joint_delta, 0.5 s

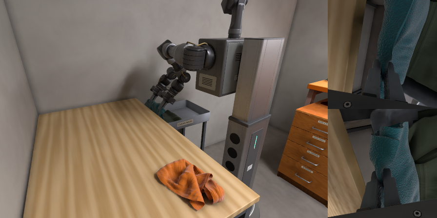R joints 79 -15 -124 41 -21 23 -7, 617 185 795, 9 61 -78, -7 -78 -62, 6. L joints 95 -13 -143 101 -75 -2 13, 455 199 796, 18 60 -78, -8 -78 -62, 7. Torso joints 716. Base. Camera -590 882 1320, 76 -52 -39, -56 -83 0

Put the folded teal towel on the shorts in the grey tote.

R474515494493522500481498 L459477494447491497493498 T501
